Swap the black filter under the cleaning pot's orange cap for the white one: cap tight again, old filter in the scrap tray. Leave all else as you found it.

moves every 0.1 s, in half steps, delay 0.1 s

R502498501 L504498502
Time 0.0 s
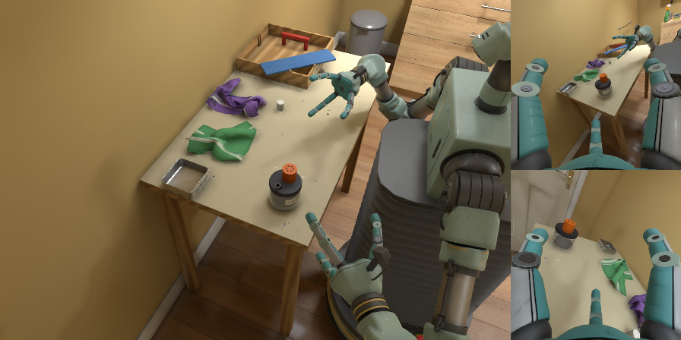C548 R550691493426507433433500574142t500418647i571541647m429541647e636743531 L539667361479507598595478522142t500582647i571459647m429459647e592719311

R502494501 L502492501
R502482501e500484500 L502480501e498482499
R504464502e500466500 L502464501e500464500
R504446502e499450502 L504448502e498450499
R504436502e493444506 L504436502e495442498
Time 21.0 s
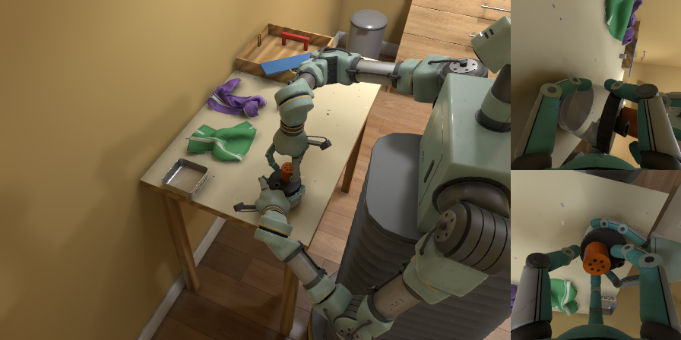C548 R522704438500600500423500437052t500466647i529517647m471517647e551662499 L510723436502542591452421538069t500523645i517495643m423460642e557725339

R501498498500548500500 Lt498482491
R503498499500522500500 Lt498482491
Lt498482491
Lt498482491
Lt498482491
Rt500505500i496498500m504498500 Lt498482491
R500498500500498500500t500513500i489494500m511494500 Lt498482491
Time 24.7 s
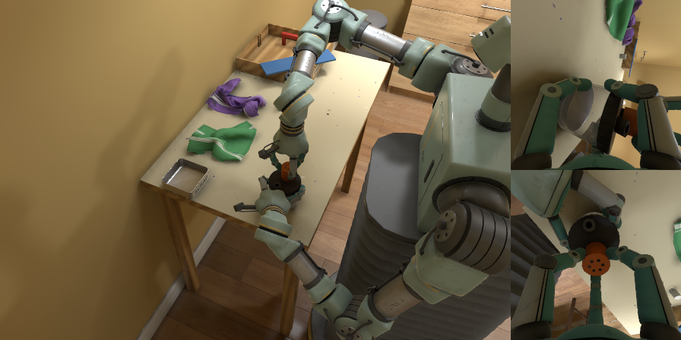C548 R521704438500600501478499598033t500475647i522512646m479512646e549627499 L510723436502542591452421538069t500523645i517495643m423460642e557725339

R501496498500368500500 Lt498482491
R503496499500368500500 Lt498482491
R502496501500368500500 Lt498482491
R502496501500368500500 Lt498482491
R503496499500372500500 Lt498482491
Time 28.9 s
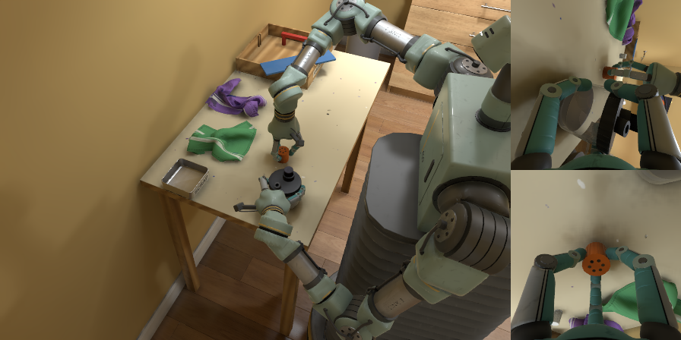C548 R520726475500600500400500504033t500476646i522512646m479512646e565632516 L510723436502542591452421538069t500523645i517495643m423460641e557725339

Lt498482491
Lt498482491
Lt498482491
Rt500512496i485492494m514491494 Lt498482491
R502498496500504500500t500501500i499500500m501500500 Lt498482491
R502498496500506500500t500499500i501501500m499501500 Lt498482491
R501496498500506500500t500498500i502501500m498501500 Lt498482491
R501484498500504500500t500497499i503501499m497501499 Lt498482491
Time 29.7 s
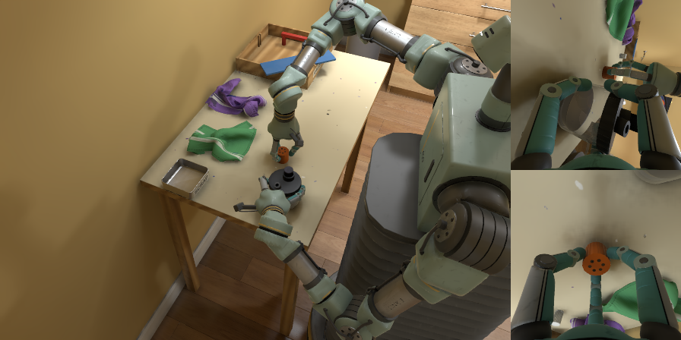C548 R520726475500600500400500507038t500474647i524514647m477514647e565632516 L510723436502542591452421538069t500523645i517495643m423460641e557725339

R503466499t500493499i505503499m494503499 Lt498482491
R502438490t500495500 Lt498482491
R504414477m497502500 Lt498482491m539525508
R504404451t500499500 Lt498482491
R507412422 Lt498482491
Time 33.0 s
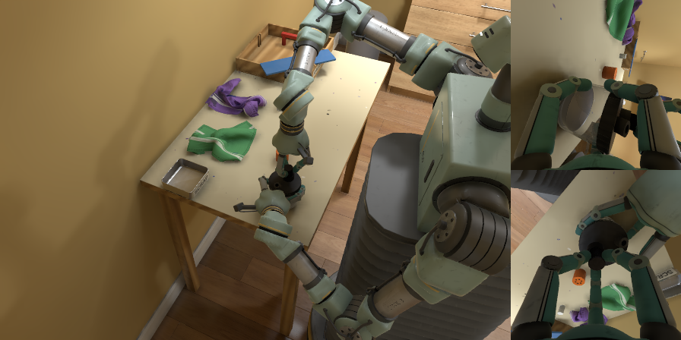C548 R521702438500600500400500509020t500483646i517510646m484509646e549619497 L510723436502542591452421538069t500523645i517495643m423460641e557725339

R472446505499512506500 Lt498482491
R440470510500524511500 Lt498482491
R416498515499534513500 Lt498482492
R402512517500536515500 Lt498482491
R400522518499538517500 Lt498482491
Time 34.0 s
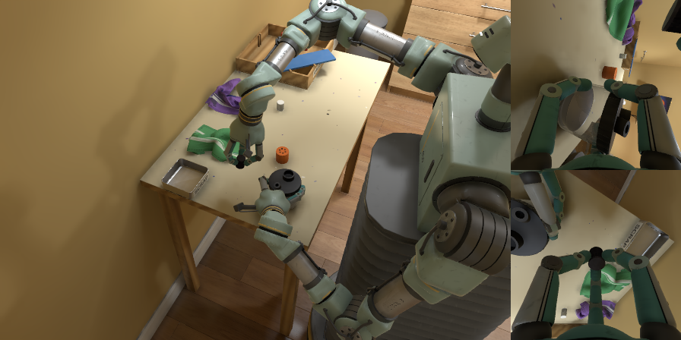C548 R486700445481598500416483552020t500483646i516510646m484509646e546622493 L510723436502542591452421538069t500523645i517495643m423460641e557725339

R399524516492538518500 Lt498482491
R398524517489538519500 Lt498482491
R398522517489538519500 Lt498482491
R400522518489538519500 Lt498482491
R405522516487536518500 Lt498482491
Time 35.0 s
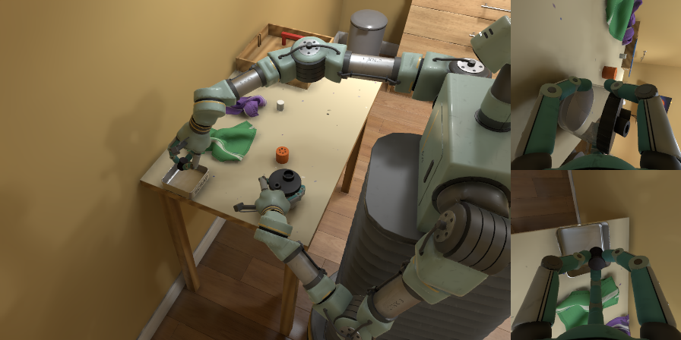C548 R446710452459591502458479588020t500483646i516510646m484509646e535642476 L510723436502542591452421538069t500523645i517495643m423460641e557725339

Lt498482491
R504496500501500503500 Lt498482491
Lt498482491
Lt498482491
R503498499 Lt498482491
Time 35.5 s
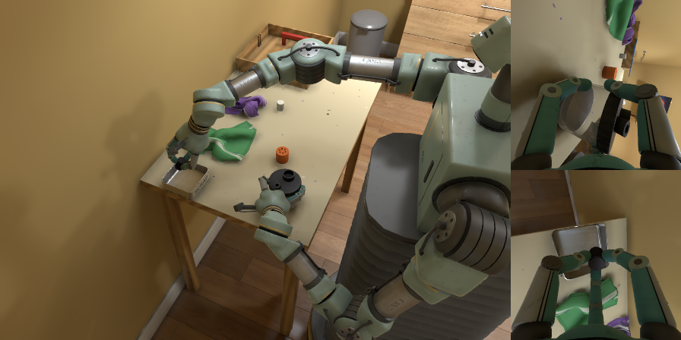C548 R445710452458591502459478589020t500483646i516510646m484509646e535642475 L510723436502542591452421538069t500523645i517495643m423460641e557725339

Lt498482491
Lt498482491
Lt498482491
Lt498482491
R504498500 Lt498482491
Lt498482491
Lt498482491
Lt498482491
Lt498482491
R501506498498500499500 Lt498482491
R497524497 Lt498482491
R498546495 Lt498482491
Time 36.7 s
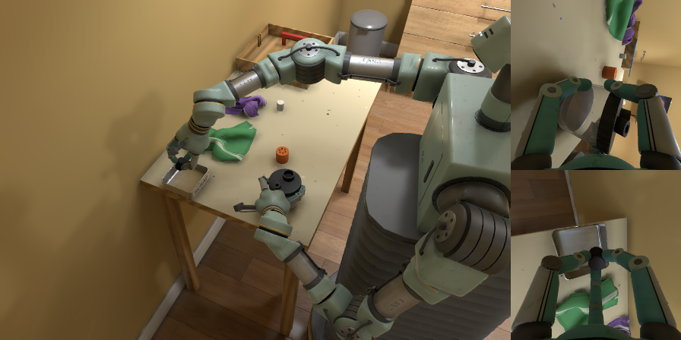C548 R445711452458591502459479589020t500483646i516510646m484509646e535642475 L510723436502542591452421538069t500523645i517495643m423460641e557725339

R500560496 Lt498482491
R503560499 Lt498482491
R503548499 Lt498482491
R503530499 Lt498482491
Lt498482491
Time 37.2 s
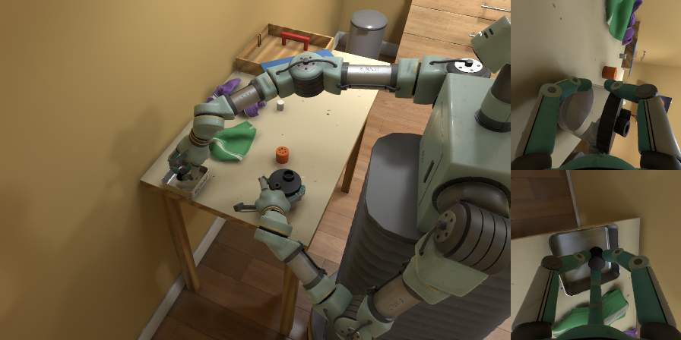C548 R444723452458591501459479589020t500483646i516510646m484509646e534651471 L510723436502542591452421538069t500523645i517495643m423460641e557725339

Lt498482491m539525508
Lt498482491
Lt498482491
Lt498482491
Lt498482491
Lt498482491
R504496502 Lt498482491
Lt498482491
Lt498482491
R504496500 Lt498482491
Lt498482491
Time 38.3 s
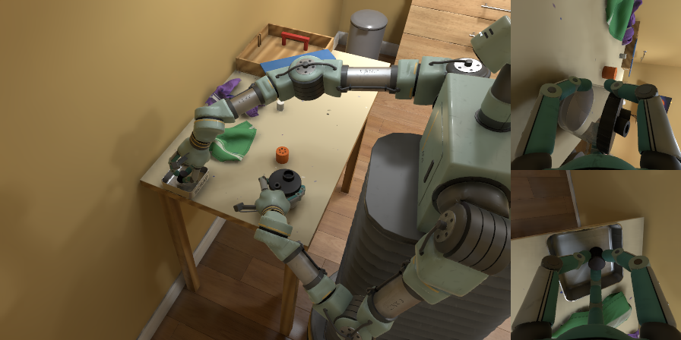C548 R444724452458591502459479589020t500483646i516510646m484509646e534652471 L510723436502542591452421538069t500523645i517495643m423460641e557725339

Lt498482491
Rt500509496i487492493m514493493 Lt498482491
R504498500500498500500t500503499i495497498m505498498 Lt498482491
R504496500500496500500t500499500i501500500m499500500 Lt498482491
R503496499500494500500t500498500i502501500m498501500 Lt498482491
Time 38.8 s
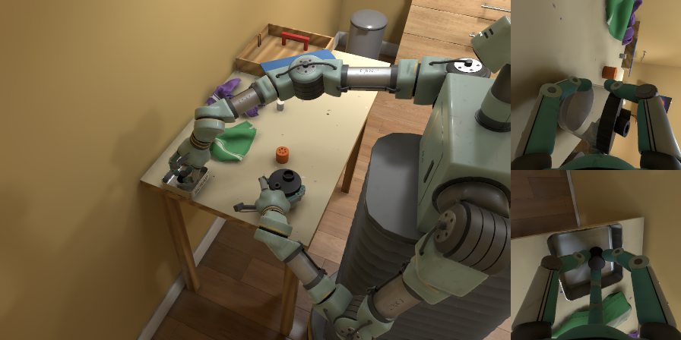C548 R444724452458591501458479588022t500482647i517510647m484509647e534652471 L510723436502542591452421538069t500523645i517495643m423460641e557725339

R503492499500494500500t500497500i502502500m497501500 Lt498482491
R503476499t500496500i503502500m497502500 Lt498482491
R505454502t500490500i508505500m491505500 Lt498482491
R517428516501500498500t500491500m492505500 Lt498482491
R533416535500500496500t500493500 Lt498482491
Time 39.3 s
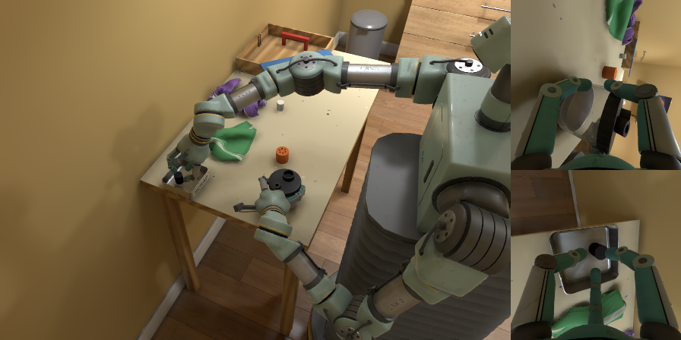C548 R444719452458591500455479587037t500474647i523514647m477513647e535650472 L510723436502542591452421538069t500523645i517495643m423460641e557725339

R556436560500500491500 Lt498482491
R573468581499500488500 Lt498482491
R584494595499502487500 Lt498482491
R587502599500502485500 Lt498482491
R590504598500502485500 Lt498482491
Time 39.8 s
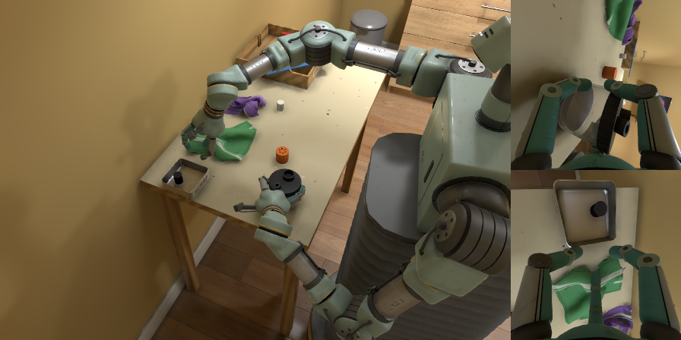C548 R458710468464593500455483587046t500469647i527516647m473515647e542639490 L510723436502542591452421538069t500523645i517495643m423460641e557725339

R588506597498500484500 Lt498482491
R588504597498500484500 Lt498482491
R588504597500502485500 Lt498482491
R588504597500502485500 Lt498482491
R586506596500502485500 Lt498482491
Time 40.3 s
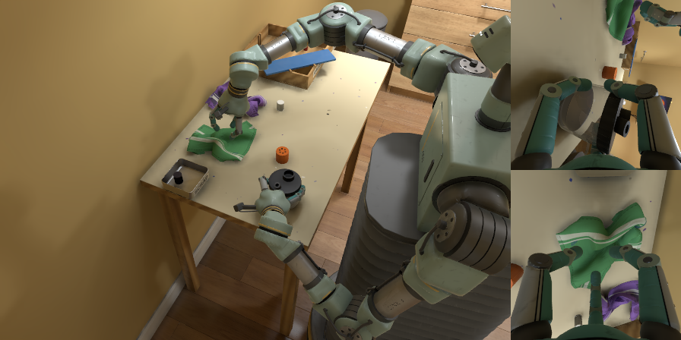C548 R479712490476597500454488588046t500469647i527516647m473515647e556636509 L510723436502542591452421538069t500523645i517495643m423460641e557725339

R585506598500500485500 Lt498482491
R586504596500500485500 Lt498482491
R588504597500500485500 Lt498482491
R588504597500502485500 Lt498482491
R586504596500502485500 Lt498482491
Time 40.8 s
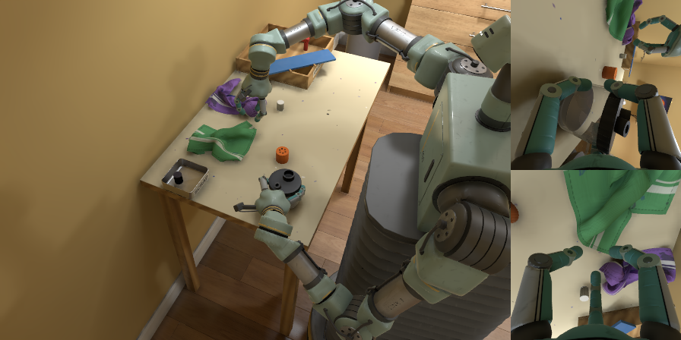C548 R499714512487599500453494588046t500469647i527516647m473515647e572635521 L510723436502542591452421538069t500523645i517495643m423460641e557725339

R584504595500502485500 Lt498482491
R581504592499502487500 Lt498482491
R578504586501502487500 Lt498482491
R564502568500500489500 Lt498482491
R546500549501500492500 Lt498482491
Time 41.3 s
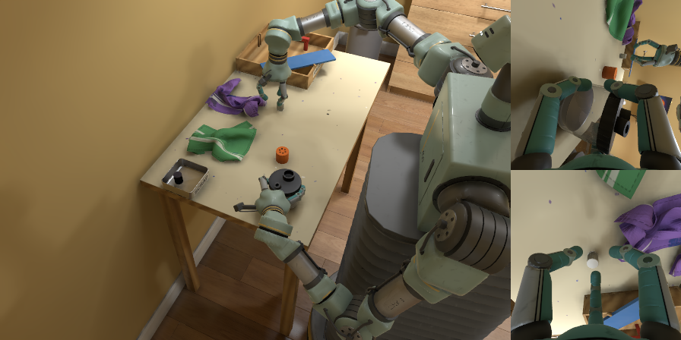C548 R517715533497600500454499589046t500469647i527516647m473515647e585634528 L510723436502542591452421538069t500523645i517495643m423460641e557725339

R526500525 Lt498482491
Lt498482491
Lt498482491
Lt498482491
Lt498482491
R501496498 Lt498482491
Lt498482491
R499502497t500502499i498499499m502499499 Lt498482491
R499514493t500507498i492495497m508495497 Lt498482491
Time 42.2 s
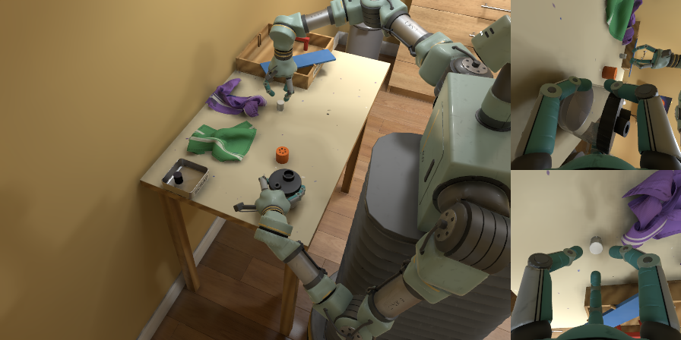C548 R522716538500600500454500589046t500469647i527516647m473515647e589634530 L510723436502542591452421538069t500523645i517495643m423460641e557725339

R499530493t500502499i498499499m503499499 Lt498482491
R501540494t500506499i493496498m508496498 Lt498482491
R500542496t500500501i500500501m500500501 Lt498482491
R499534497t500505499i494496498m506496498 Lt498482491
R501522498t500497501i504502502m495502502 Lt498482491
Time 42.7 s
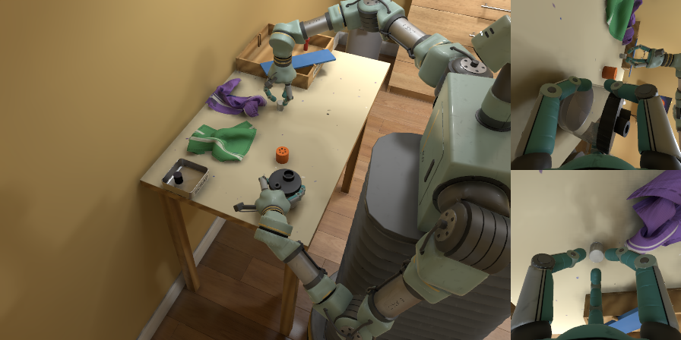C548 R522723537500600500454500589032t500475645i520512645m480512645e587638529 L510723436502542591452421538069t500523645i517495643m423460641e557725339

R501510498 Lt498482491
R503502497m495503502 Lt498482491
Lt498482491
Lt498482491
R501496498 Lt498482491
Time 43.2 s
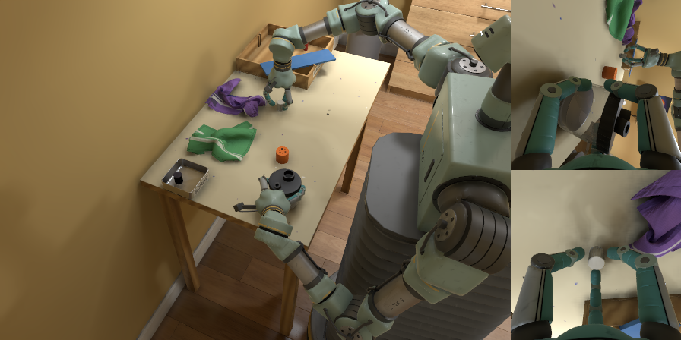C548 R522726537500600500454500589039t500472646i524514646m476513646e587640529 L510723436502542591452421538069t500523645i517495643m423460641e557725339

Lt498482491
Lt498482491
R497496497 Lt498482491
Lt498482491
Lt498482491
Lt498482491
Lt498482491
Lt498482491
Rt500503500i496498500m503498500 Lt498482491
R502496496500502500500t500511500i490494500m510494500 Lt498482491
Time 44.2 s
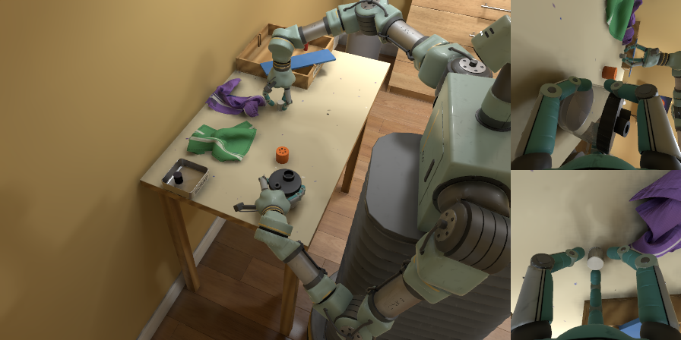C548 R521726537500600500454500589039t500472646i524514647m476513646e586640529 L510723436502542591452421538069t500523645i517495643m423460641e557725339

R502496496500504500500t500511500i490494500m510494500 Lt498482491
Rt500501500i498499499m502499499 Lt498482491
Rt500503498i494497497m506497497 Lt498482491
Rt500508496i489494494m511494494 Lt498482491
R501494498t500510496i486492493m514493493 Lt498482491
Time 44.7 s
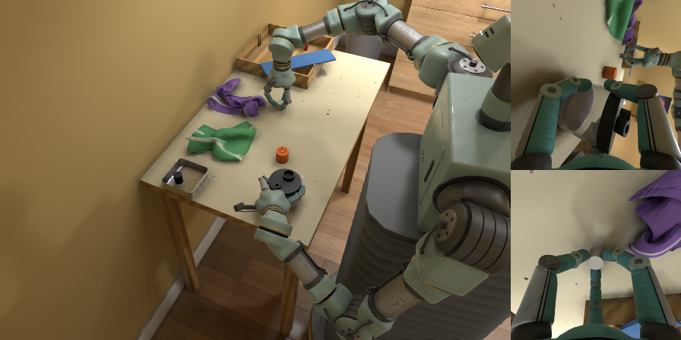C548 R521726537500600500455500590024t500480646i517510646m483510646e586640529 L510723436502542591452421538069t500523645i517495643m423460641e557725339

R501476498 Lt498482491
R502452496i488493494 Lt498482491
R501418492m512493494 Lt498482491
R502394481 Lt498482491
R501380463 Lt498482491
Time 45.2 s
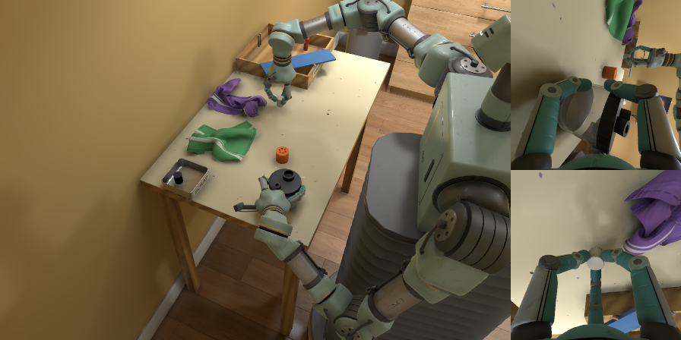C548 R521719537500600500455500590021t500481646i516509646m484509646e588636529 L510723436502542591452421538069t500522645i517495643m423460641e557725339

R501382444 Lt498482491
R501398419 Lt498482491
R501418400 Lt498482491
R503442383 Lt498482491
R504462375 Lt498482491
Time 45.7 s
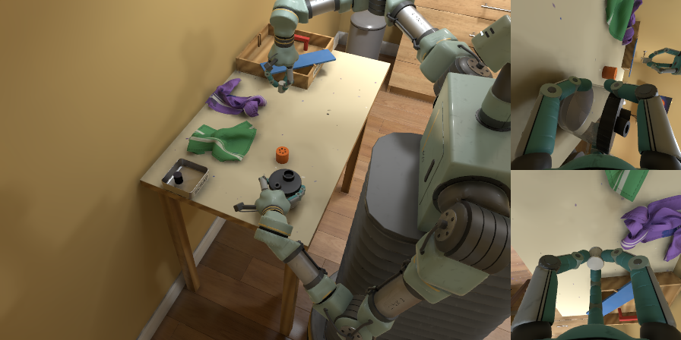C548 R521695523500600500455500590021t500481646i516509646m484509646e591624529 L510723436502542591452421538069t500523645i517495643m423460641e557725339

R505480368 Lt498482491
R504490366 Lt498482491
R504496366 Lt498482491
R502498365 Lt498482491
R504498366 Lt498482491
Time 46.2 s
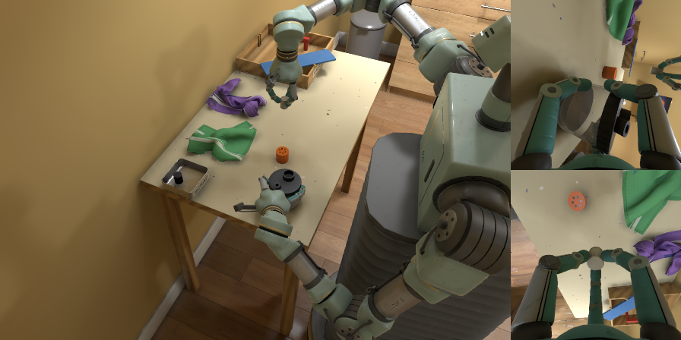C548 R521691494500600500456500590021t500481646i516509646m484509646e584620525 L510723436502542591452421538069t500523645i517495643m423460641e557725339

R504498366 Lt498482491
R504498366 Lt498482491
R504498366 Lt498482491
R504500366 Lt498482491
R503500367 Lt498482491
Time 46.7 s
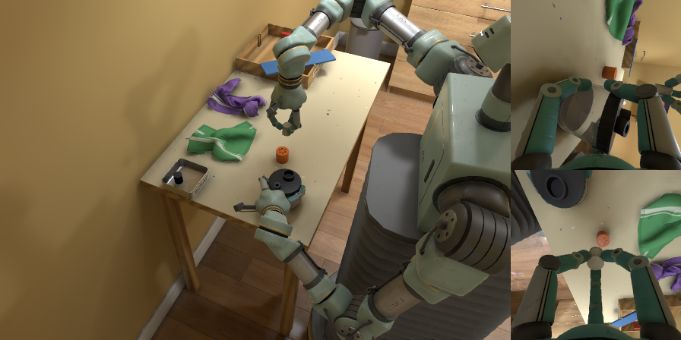C548 R521691464500600500455500590021t500481646i516509646m484509646e568620516 L510723436502542591452421538069t500523645i517495643m423460641e557725339

R503514376 Lt498482491
R502528393 Lt498482491
R504540429 Lt498482491
R503542464 Lt498482491
R502528490500500500500i487494494 Lt498482491
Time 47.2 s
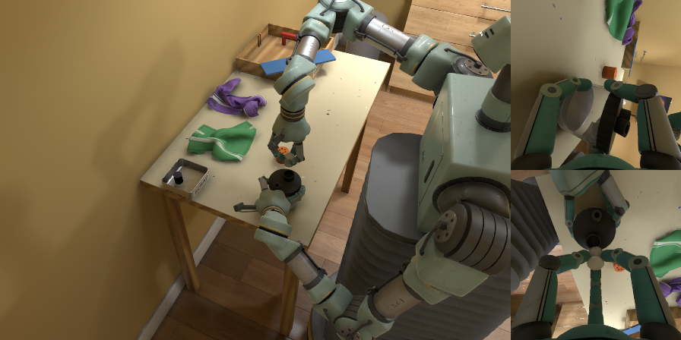C548 R521695439500600500455500590021t500481646i516509646m484509646e551622501 L510723436502542591452421538069t500523645i517495643m423460641e557725339

R503512499 Lt498482491
Lt498482491
Lt498482491
Lt498482491
Lt498482491
Lt498482491
Lt498482491
R502500501 Lt498482491
Lt498482491
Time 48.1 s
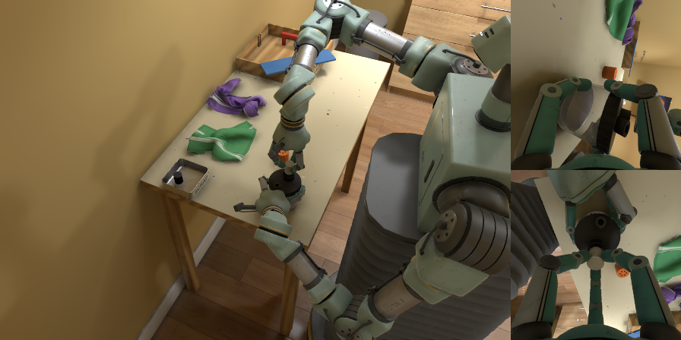C548 R522699438500600500455500590021t500481646i515509646m484509646e550625500 L510723436502542591452421538069t500523645i517495643m423460641e557725339

Lt498482491
Lt498482491
Lt498482491
Lt498482491
R501502498 Lt498482491
R503508499 Lt498482491
R503514499 Lt498482491
R502516501 Lt498482491
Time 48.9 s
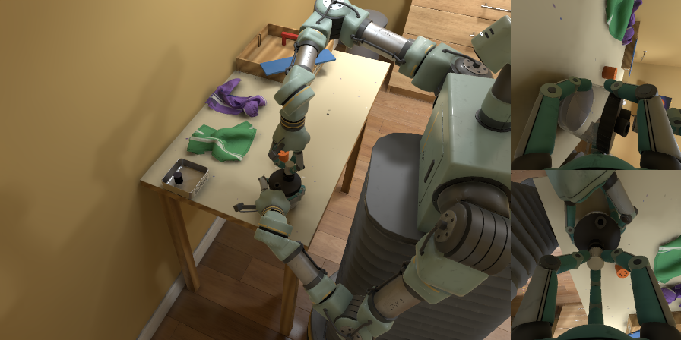C548 R522700438500600500456500590021t500481646i515509646m484509646e550626500 L510723436502542591452421538069t500523645i517495643m423460641e557725339

R500516500 Lt498482491
R500514500 Lt498482491
R503510499 Lt498482491
R503506499 Lt498482491
Lt498482491
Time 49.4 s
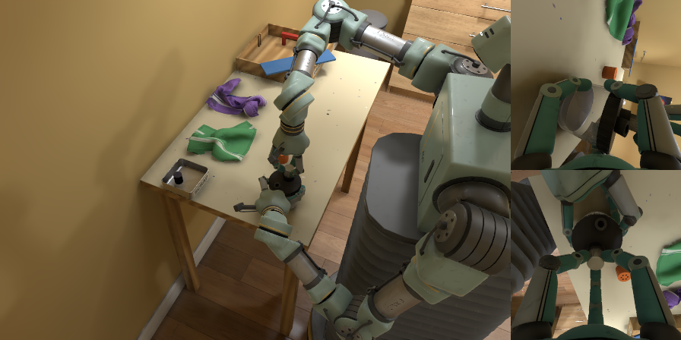C548 R522704438500600500456500590021t500481646i515509646m484509646e549628500 L510723436502542591452421538069t500523645i517495643m423460641e557725339

Lt498482491
Lt498482491
Lt498482491
R501500498500496500500 Lt498482491
R501506498500488500500 Lt498482491
R501510498500480500500 Lt498482491
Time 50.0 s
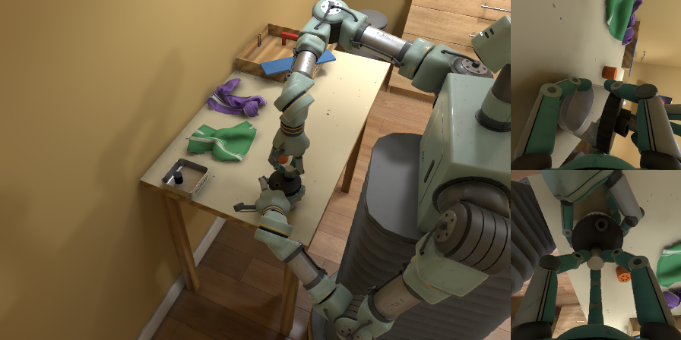C548 R522704438500600500454500589021t500481646i515509646m484509646e549628500 L510723436502542591452421538069t500523645i517495643m423460641e557725339

R502512501500470500500 Lt498482491
R502510501500462500500 Lt498482491
R502508501500452500500 Lt498482491
R500508500500448500500i490492494m514495494 Lt498482491i484489496
R500508500500446500500 Lt498482491
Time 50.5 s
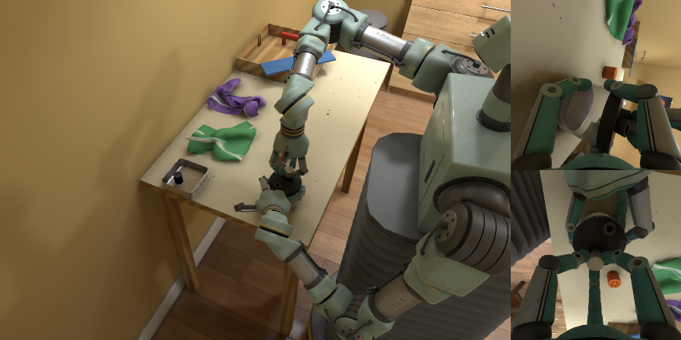C548 R522706438500600500432500573020t500481646i514511645m483506646e549628499 L510723436502542591452421538069t500522645i517495643m424459642e557725339

R500506500500458500500i492490494m515498494 Lt498482491
R503506499500474500500 Lt498482491
Ri494488495m516501494 Lt498482491
Lt498482491
Ri494486495m517502494 Lt498482491
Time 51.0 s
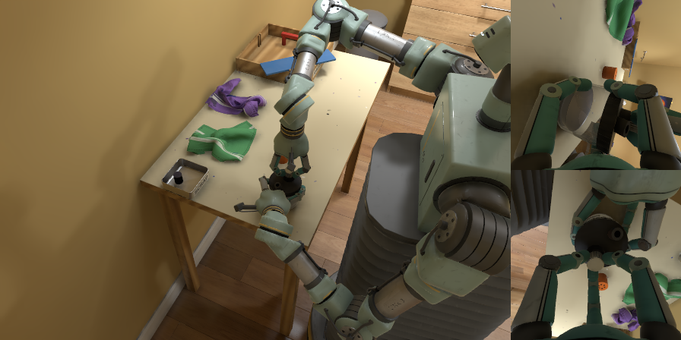C548 R522706438500600500417500556020t500481646i513512645m482505645e549626499 L510723436502542591452421538069t500522645i517495643m423459641e557725339

Lt498482491
R502504501t500504498i496494498m507499498 Lt498482491
R502502501t500501500i499501500m500499500 Lt498482491
Rt500499500i500501500m498500500 Lt498482491
R503500499t500498500i502502500m497501500 Lt498482491
R503488499t500496500i503502500m497502500 Lt498482491
